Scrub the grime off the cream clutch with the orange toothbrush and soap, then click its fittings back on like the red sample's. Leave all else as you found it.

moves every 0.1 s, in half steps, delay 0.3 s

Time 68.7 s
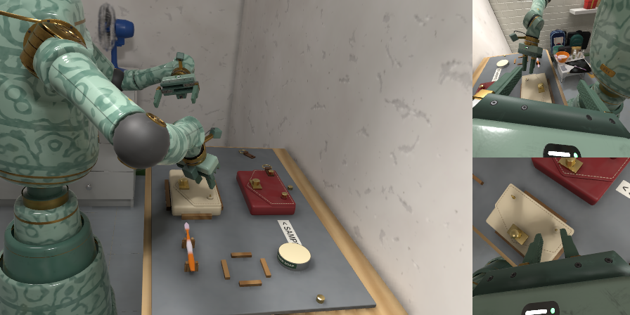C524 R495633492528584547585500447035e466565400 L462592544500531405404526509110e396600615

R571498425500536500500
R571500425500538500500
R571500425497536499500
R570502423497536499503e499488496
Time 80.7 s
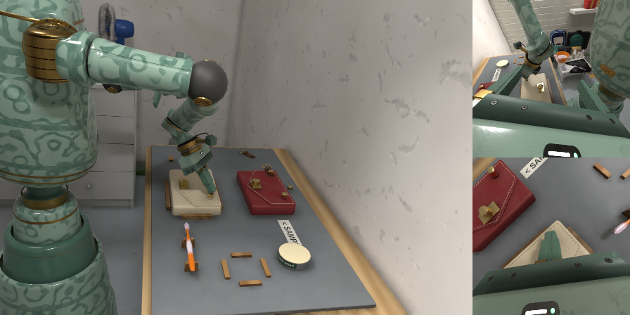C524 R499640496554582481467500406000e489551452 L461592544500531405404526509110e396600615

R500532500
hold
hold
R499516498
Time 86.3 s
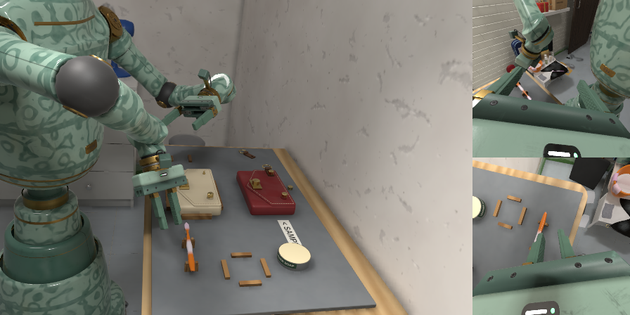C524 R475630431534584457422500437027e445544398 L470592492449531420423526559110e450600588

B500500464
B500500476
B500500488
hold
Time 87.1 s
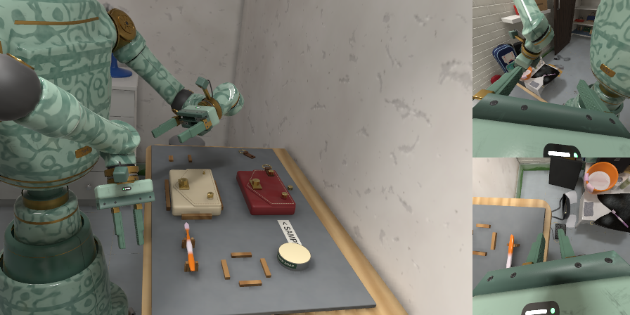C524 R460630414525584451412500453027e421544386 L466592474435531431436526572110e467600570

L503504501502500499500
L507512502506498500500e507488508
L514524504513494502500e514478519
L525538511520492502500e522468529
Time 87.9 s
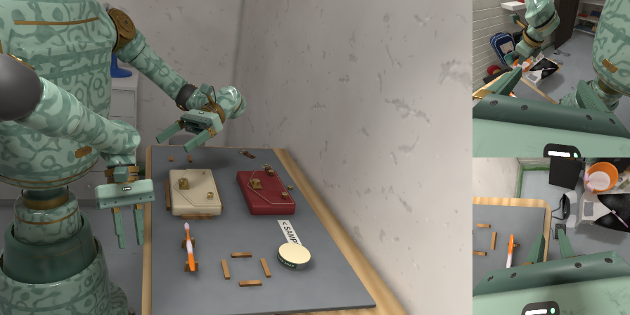C524 R460630414525584451412500453027e421544386 L471599475437538432432517572110e470596573

L606586596541454504500e511422566
L620584626541444504500e502420571
L627576655540438500500e490422573
L626568684537432499500e477426572
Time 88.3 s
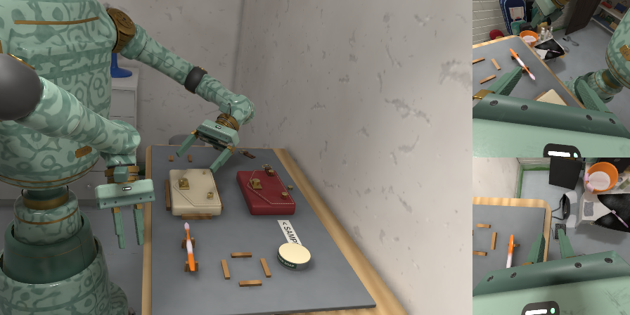C524 R460630414525584451412500453027e421544386 L487615487452554431417497556110e475582584

L619556710535426497500e466430572
L601544724530426497500e458438566
L580532731528428495500e449448563
L554522722523432495500e448460554
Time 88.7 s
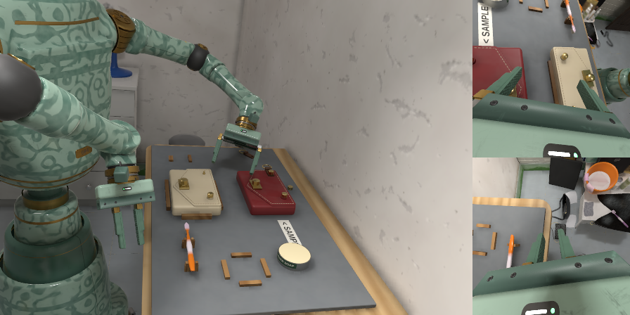C524 R460630414525584451412500453027e421544386 L515631522484573434401486508110e473566599

L533518708519438494500e448470546
L514512680515446495500e451474537
L500508645513456496500e461484529
L494506605510470497500e469490520
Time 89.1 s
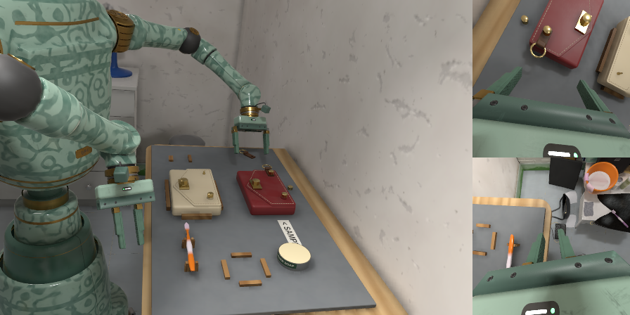C524 R460630414525584451412500453027e421544386 L532638570519584449411492455110e463555613

L493504563506482498500
L496502527
L498500507502498499500
hold
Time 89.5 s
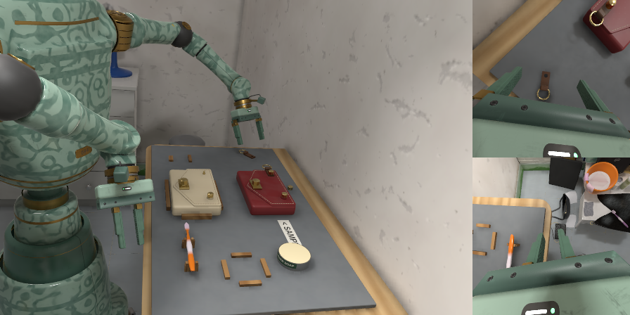C524 R460630414525584451412500453027e421544386 L532639599534586463428499431110e454551620

hold
L499500498
hold
L499504498500500500460
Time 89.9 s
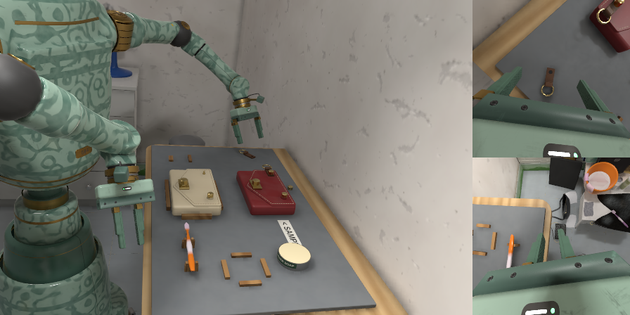C524 R460630414525584451412500453027e421544386 L532640601535587465429500429110e453551620

L499518498500500500460
L498528501500500500460
L498522501500500500477
L499510498
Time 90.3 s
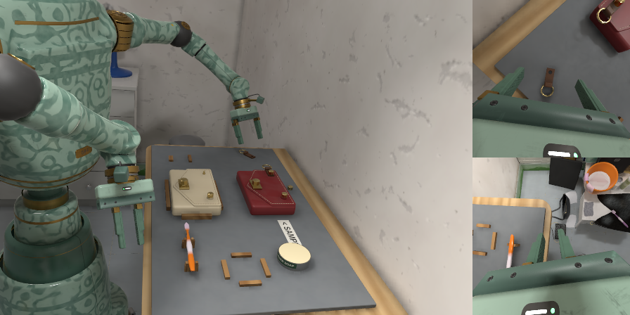C524 R460630414525584451412500453027e421544386 L532640601535587465429500429086e453551620

hold
L500500500
hold
hold
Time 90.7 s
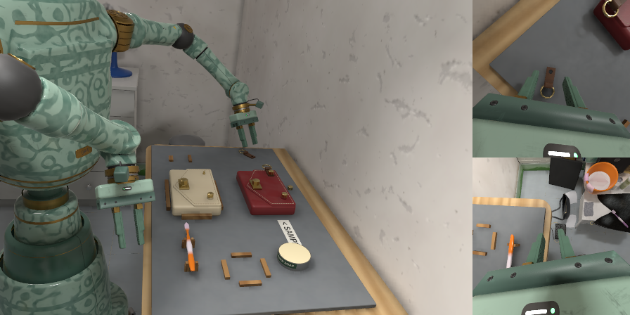C524 R460630414525584451412500453027e421544386 L532645601535587465429500429048e455552619

hold
hold
L497512499500498500488
L495526497500496500500
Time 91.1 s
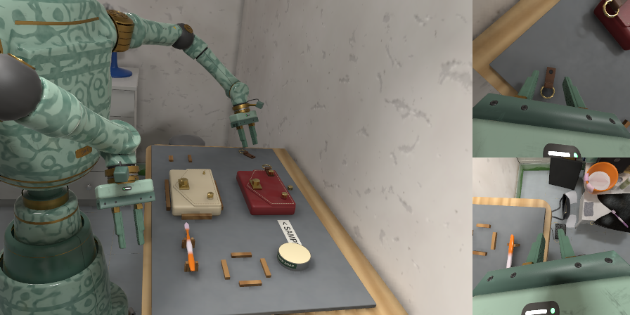C524 R460630414525584451412500453027e421544386 L532645601535587465429500429048e456553618

L495534497500496500500
L497532499
L500526500
L500520500
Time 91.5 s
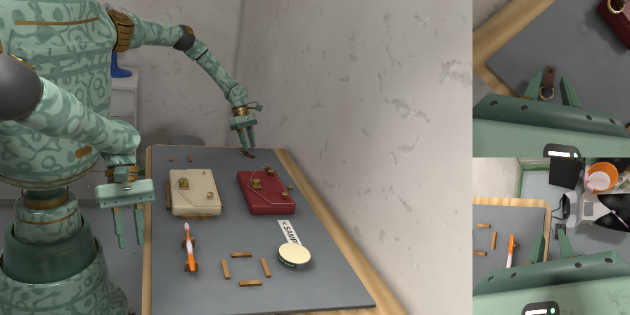C524 R460630414525584451412500453027e421544386 L532648600536587465431500428036e457553618

L501512502
L498506501
hold
hold
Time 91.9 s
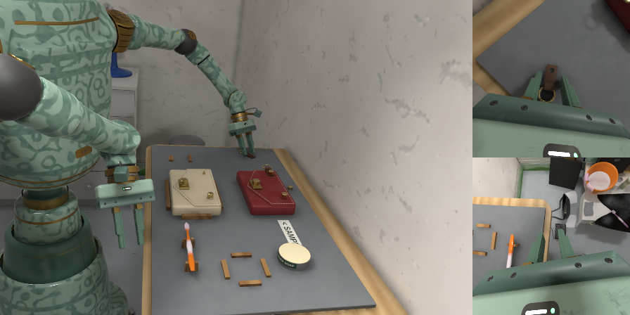C524 R460630414525584451412500453027e421544386 L532654600536587465431500428036e459557616

L500500500500498500464
hold
hold
hold
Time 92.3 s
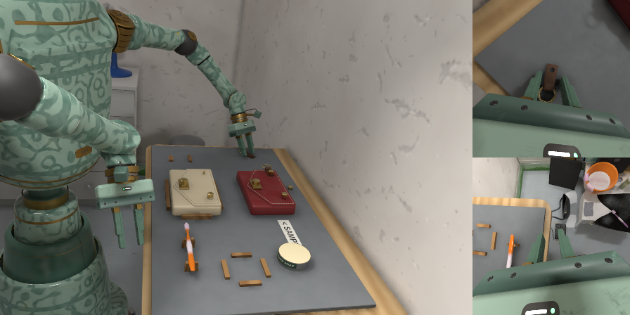C524 R460630414525584451412500453027e421544386 L532654600536587465431500428034e459557615

hold
hold
L492464488499504498500
L481430473499508498500
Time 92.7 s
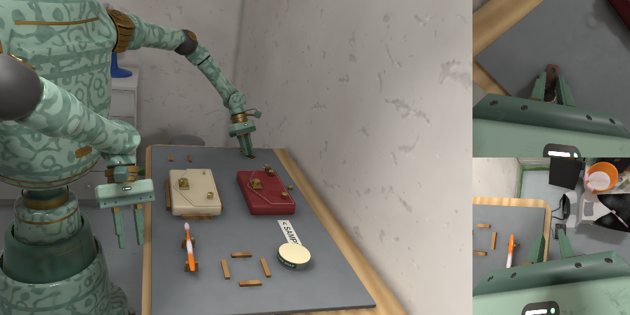C524 R460630414525584451412500453027e421544386 L532655600536587466432500427021e459557615

L468420452500514500500
L455430432498520501500
L449442418497524499500
L444456411497526499500
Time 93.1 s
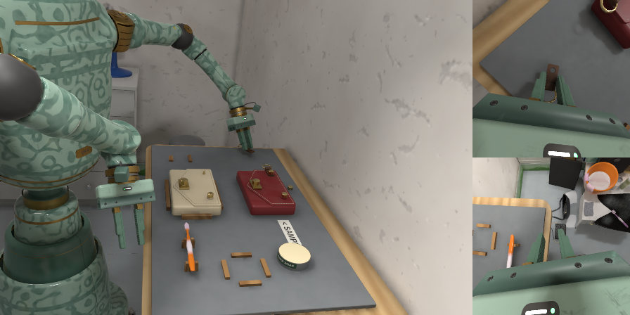C524 R460630414525583451412500453027e421544386 L529645597536586465429501430021e455553619

L441466408498526501500
L440474406498528501500
L440482404498528501500
L437486402497526499500
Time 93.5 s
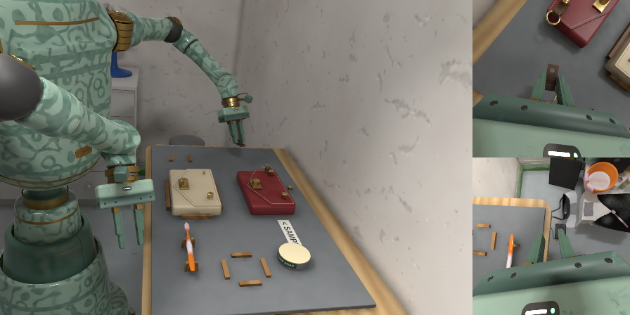C524 R460630414525583451412499453027e421544386 L518634579530586458418501443021e445549625

L437492402496526499500
L438500404496526501500
L441508408498524501500
L444516415498522501500
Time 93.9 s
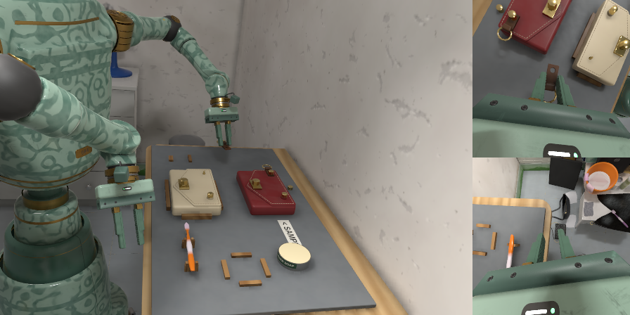C524 R460630414525583451412499453027e421544386 L504631559522585453408501460021e444548625

L456526434498516501500
L468534453e539510479
L484526476499504498500
L496510493499502498500
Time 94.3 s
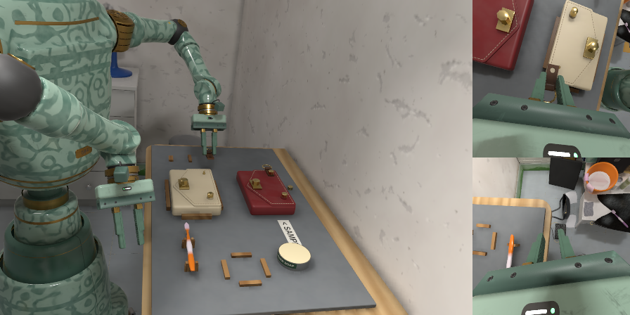C524 R460630414525584451412500453027e421544386 L493633542514585449403501475021e450550622

hold
hold
L501500502
hold
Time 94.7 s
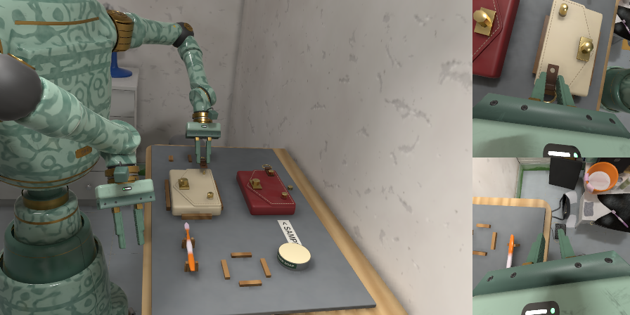C524 R460630414525584451412500453027e421544386 L489638536512584448402501479021e456552619

hold
hold
L503506501509502503500
L507514502518506505500
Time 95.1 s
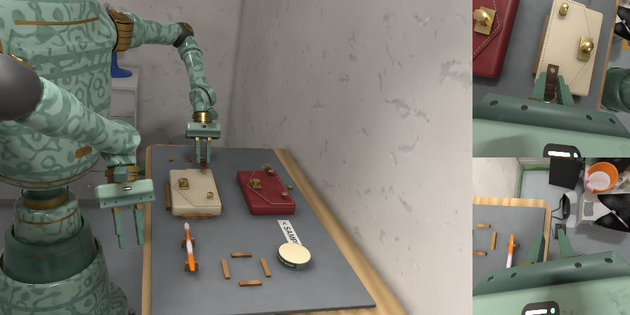C524 R460630414525584451412500453027e421544386 L489638536512584448402501479021e456552619

L504516501
L503514501
L498514501
L498514501
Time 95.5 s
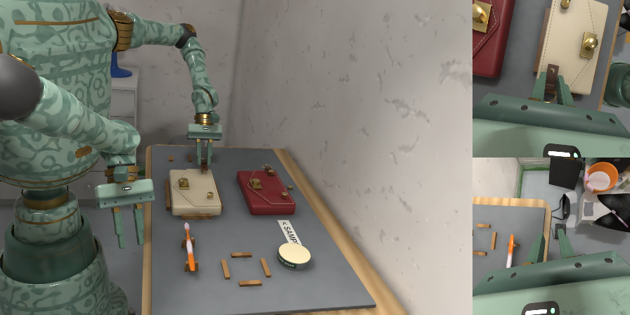C524 R460630414525584451412500453027e421544386 L490640536509588454402500482021e458552617

L498512501
L500510500
hold
hold
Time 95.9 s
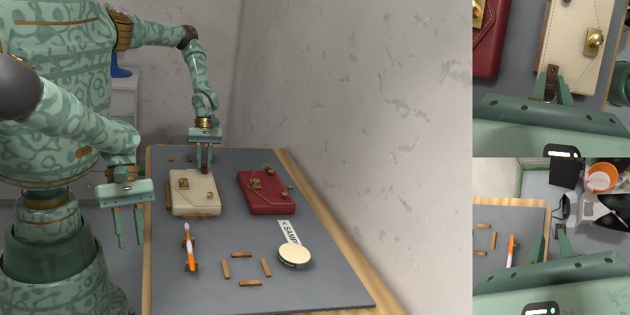C524 R460630414525584451412500453027e421544386 L490643536509589454402500481021e460553615

hold
L498500501500500500510
L503496501500498500500
L523478501500490500500
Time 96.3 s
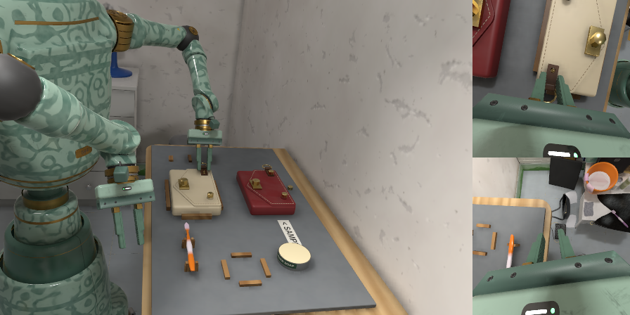C524 R460630414525584451412500453027e421544386 L490644536509588454402500481021e461553615

L549458501500480500500
L568460503500470500500
L579472504502464499505
L583482505502464499500
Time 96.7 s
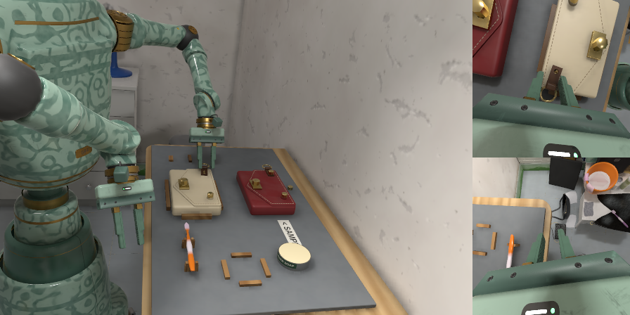C524 R460630414525583451412500453027e421544386 L494641536511588455403500476031e460553615

L587486504500464500500
L585490504500464500500
L584492507502464499504e533498471
L586494506501464497500e535498466
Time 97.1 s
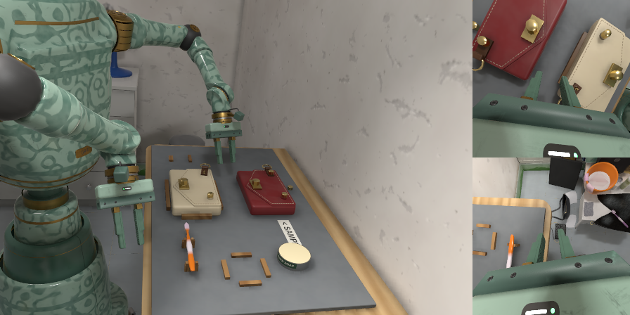C524 R460630414525583451412500453027e421544386 L511636537522589460412500452036e463552613

L588496506501464497500
L587500508502462499500
L587502508500462500504
L588506507500464500500
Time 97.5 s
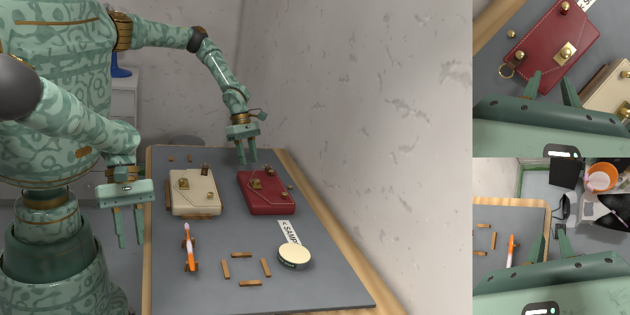C524 R460630414525583451412500453027e421544386 L529634538532589467428500431040e470552607

L590510507502464499500
L590516507501464497500
L588522506501468497500
L567532506502478499500
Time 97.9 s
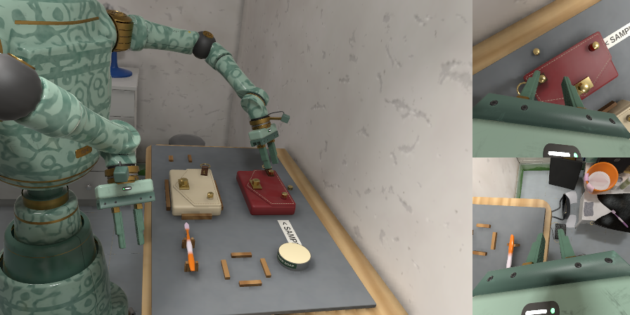C524 R460630414525583451412500453027e421544386 L548635539538589477449499414044e477554597

L545536504502488499500
L522528503
L507516502
hold
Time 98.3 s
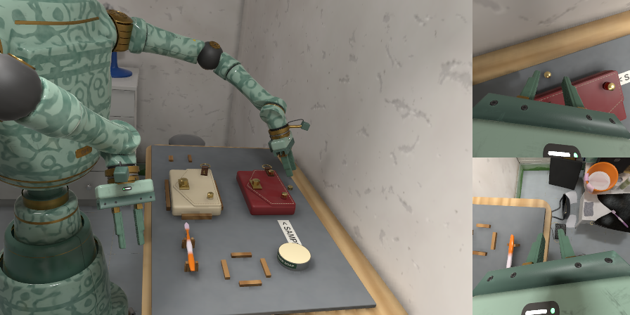C524 R460630414525584451412500453027e421544386 L565641540542589485468500405044e484560582

L498500501499500498500
hold
hold
hold
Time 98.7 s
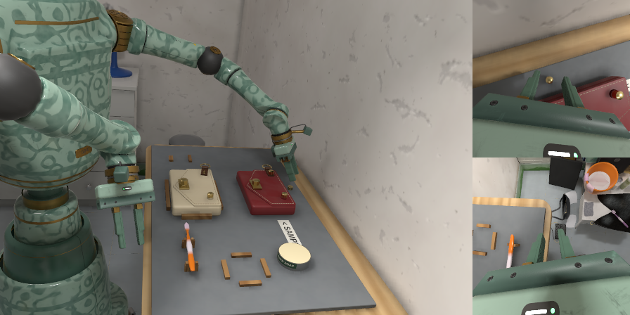C524 R460630414525583451412500453027e421544386 L567644540543589486468500405044e485563578

L496512501500500500488
L494524500
L495532497
L496532499
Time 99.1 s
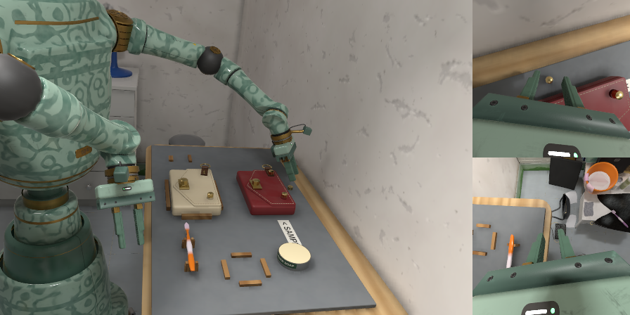C524 R460630414525584451412500453027e421544386 L567644540543589486468500405041e485563578

L498526501
L498520501
L499512498
L500506500
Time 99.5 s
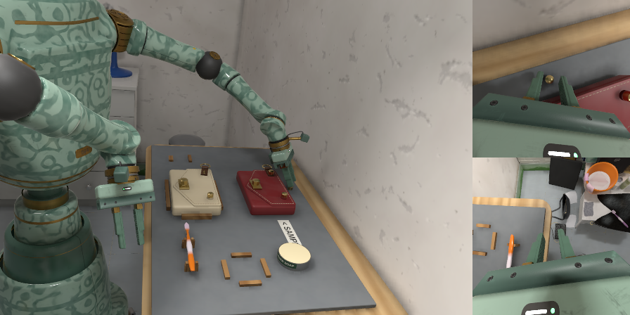C524 R460630414525584451412500453027e421544386 L566650540543589486468500405032e485567576

hold
hold
L498498501500500500468
hold
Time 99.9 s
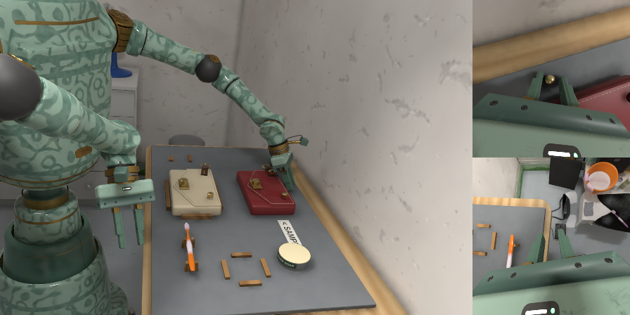C524 R460630414525584451412500453027e421544386 L566653540543589486468500405032e485569574

hold
hold
hold
hold
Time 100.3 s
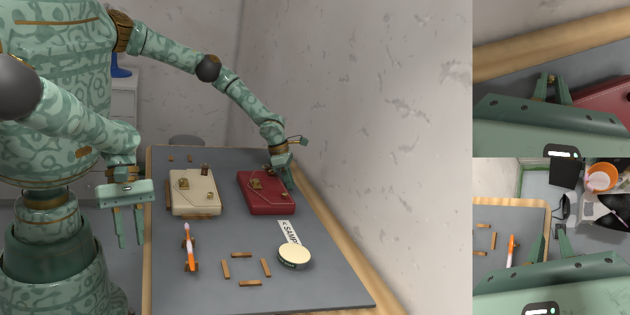C524 R460630414525584451412500453027e421544386 L566653540543589486468500405017e484569575

hold
hold
hold
hold
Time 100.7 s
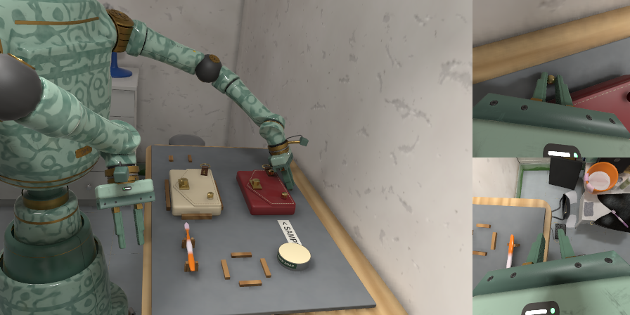C524 R460630414525584451412500453027e421544386 L566653540543589486468500405017e484569574

L494464500500502500500
L483432499500504500500e498444547
L461420496500508500500
L439424492501512502500
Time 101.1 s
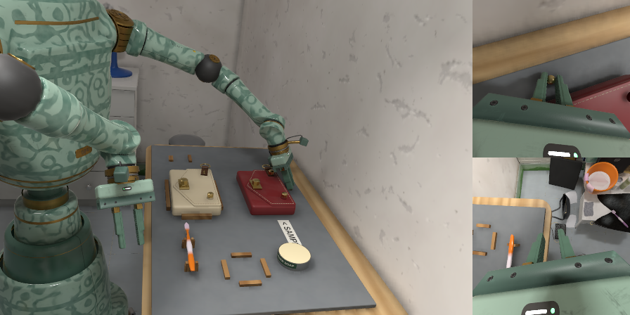C524 R460630414525584451412500453027e421544386 L565653540543589486468500405017e484569574

L424438491501518502500
L412452488499520503500
L403462487499522503500
L401468487500522500500
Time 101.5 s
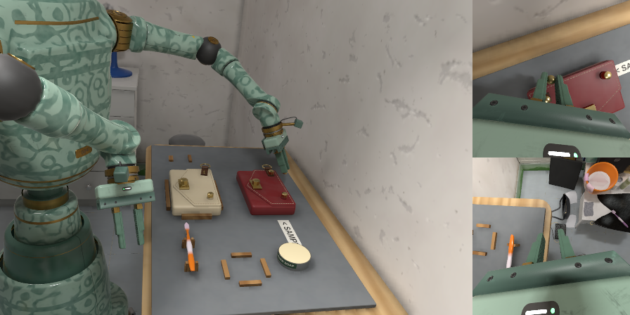C524 R460630414525584451412500453027e421544386 L556636539543589483462501408017e483557587

L399478486500522500500
L397486487499522503500
L395492487499524503500
L395498487501524502500
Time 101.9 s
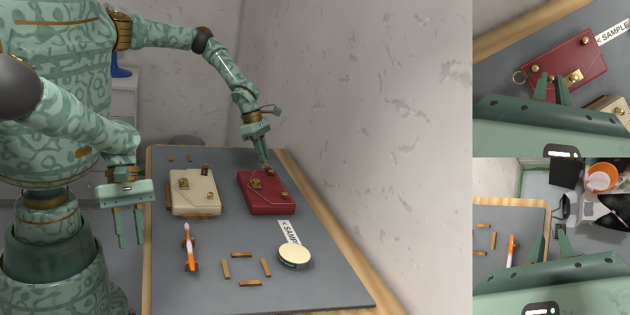C524 R460630414525584451412500453027e421544386 L539629537540589477449501414017e475551601

L397504487501522502500
L397510487501520502500e476496522
L402520489499518503500
L413528490498516501500
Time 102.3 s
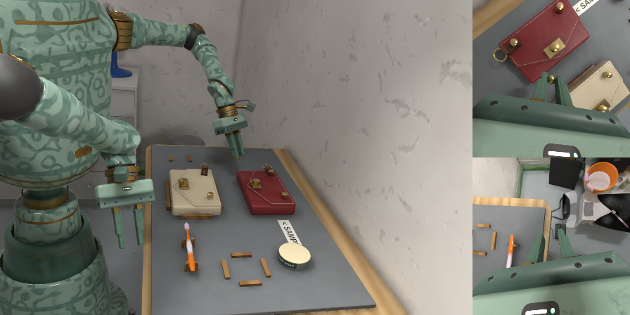C524 R460630414525584451412500453027e421544386 L514628534535589471434501425017e467551610

L435538493500512500500
L458540494
L480530496
L494514500
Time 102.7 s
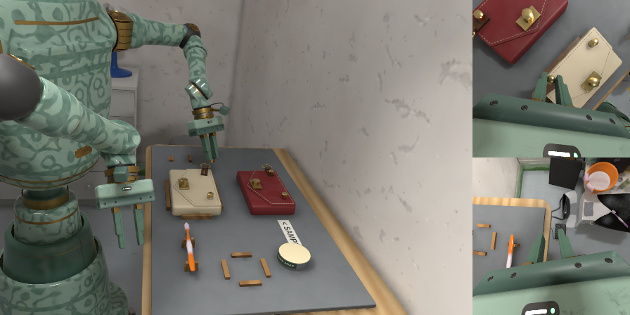C524 R460630414525584451412500453027e421544386 L495633532531589466425500433017e462551614

hold
hold
L500500500
hold
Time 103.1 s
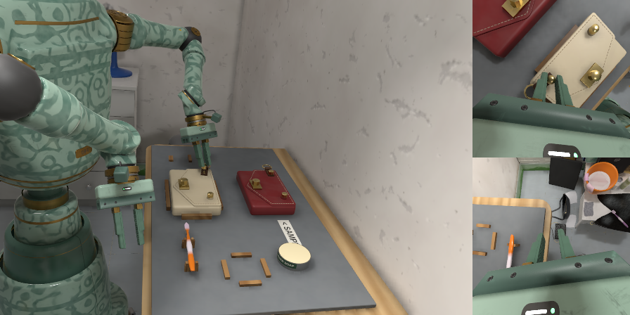C524 R460630414525584451412500453027e421544386 L491638532530589466425500434017e463554613

hold
hold
L498506501
L498512501
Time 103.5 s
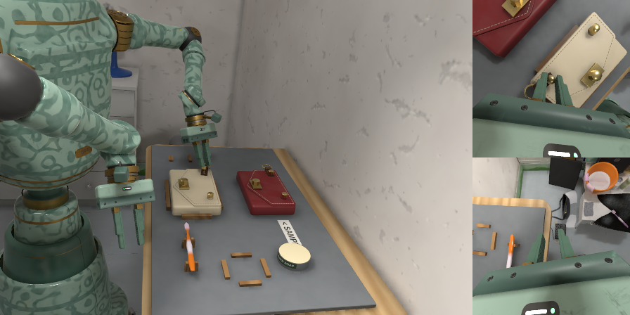C524 R460630414525584451412500453027e421544386 L491638532530589466425500434017e463554613

L500514500
L500514500
L497512499
L498510501
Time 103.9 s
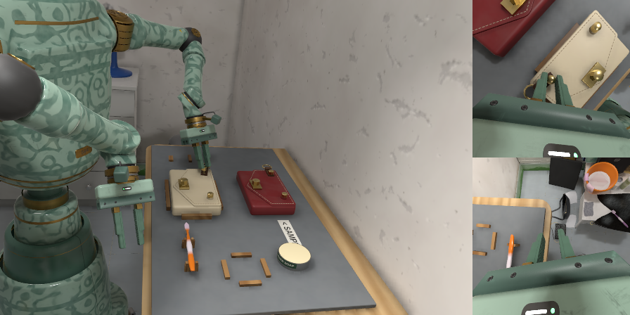C524 R460630414525584451412500453027e421544386 L491640532530589466424500434017e464554612

hold
hold
hold
L498506501
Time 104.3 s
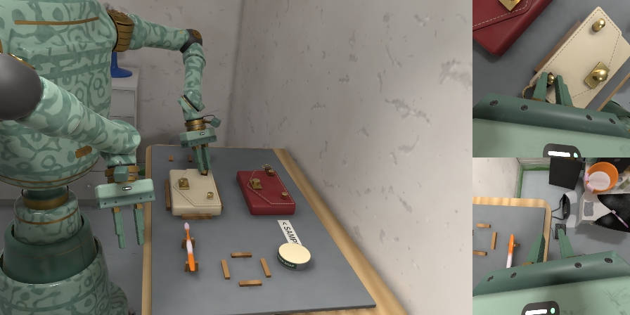C524 R460630414525583451412500453027e421544386 L491642532530589466424501435017e464556611

L498508501
L498510501
L498512501
L498514501
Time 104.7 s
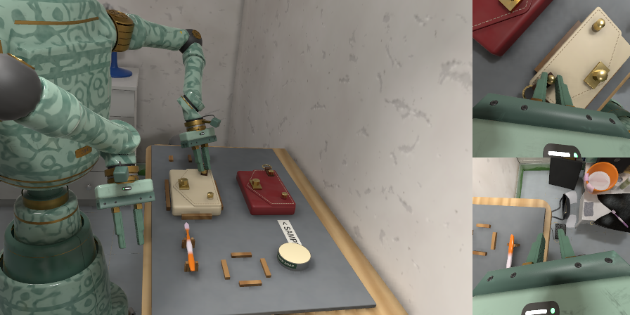C524 R460630414525583451412500453027e421544386 L491642532531589466424501434017e464556612

hold
hold
L498518501
L498524501
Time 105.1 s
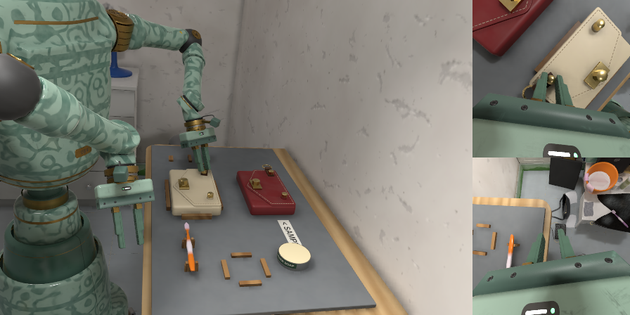C524 R460630414525583451412500453027e421544386 L491642532531589465425501434017e464556612

hold
hold
L497520499
hold
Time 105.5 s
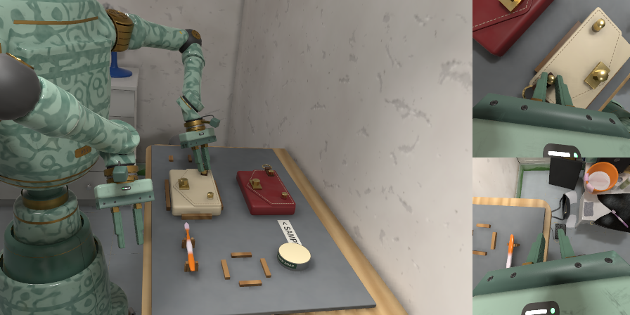C524 R459630414525583451412500453027e421544386 L491642532532588465424501434017e464556612

L497514499
L498504501
L498494501
L497492499
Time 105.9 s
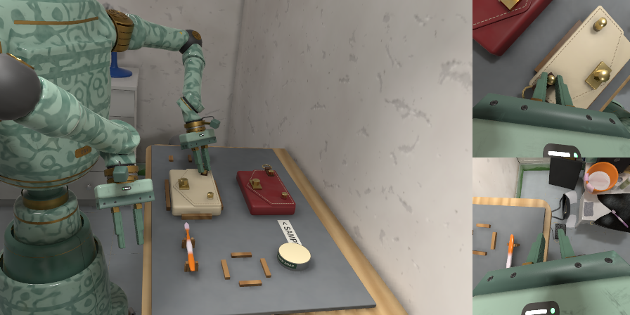C524 R460630414525583451412500453027e421544386 L491643532531589466425501434017e464556611

hold
hold
hold
L500498500
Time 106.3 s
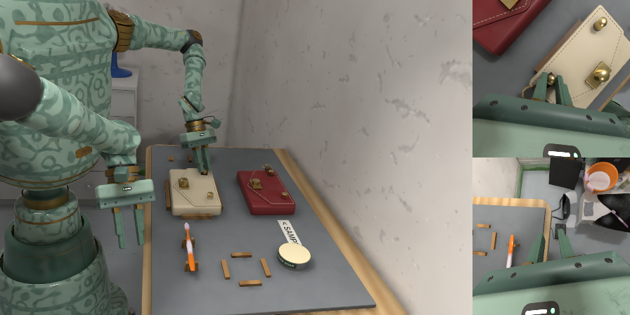C524 R460630414525584451412499453027e421544386 L491643532530589466425501434017e464556611

L498500501500500500510
hold
hold
L500500500
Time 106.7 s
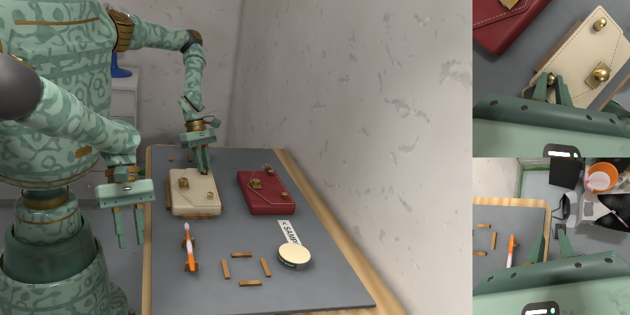C524 R460630414525583451412500453027e421544386 L491643532530589466424501434019e464556611

L501494502
L506466511500494500500
L511434522497488499512
L519420540497480497500
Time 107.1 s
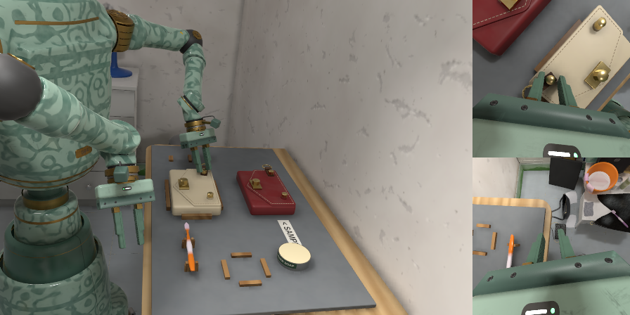C524 R460630414525583451412500453027e421544386 L491642532530589466425501434027e464556611

L526420557496472495512
L531428566494468494500
L533438571494466494509
L533450571496466493500
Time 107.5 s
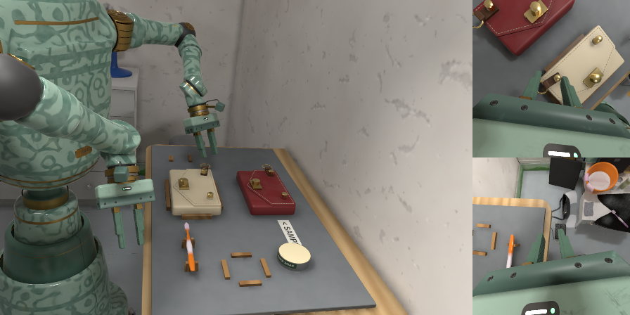C524 R460630414525584451412500453027e421544386 L494629538535588469432501426051e457551617

L532462567498468494500
L528482556498476494500e464502513
Re499502498 L522500543499484496500e475506508
L512504525
